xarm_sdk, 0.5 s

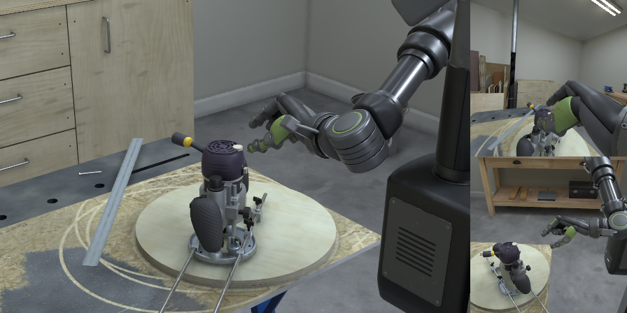R 345 107 1134, 72 30 -63, 65 -62 45, 19, tips 16 26 113, 18 72 113, 6 50 70, -12 47 64, -26 43 58. Camera -492 857 1612, 69 -59 -42, -64 -77 1
arm.set_servo_cartesian([345.0, 106.6, 1133.9, 144.6, -39.4, 70.8])
arm.set_gripper_position(196)
arm.move_thumb(16.5, 25.8, 113.3)
arm.move_index(18.0, 72.1, 113.3)
arm.move_middle(6.2, 50.4, 70.0)
arm.move_ring(-12.0, 46.5, 63.5)
arm.move_little(-26.1, 43.5, 57.7)

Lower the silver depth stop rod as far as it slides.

arm.set_servo_cartesian([372.3, 63.2, 1060.6, 140.1, -23.0, 64.0])
arm.set_gripper_position(219)
arm.move_thumb(16.2, 24.0, 113.7)
arm.move_index(17.7, 75.3, 113.3)
arm.move_middle(6.2, 50.3, 70.1)
arm.move_ring(-12.0, 46.1, 64.4)
arm.move_little(-26.1, 43.2, 57.8)
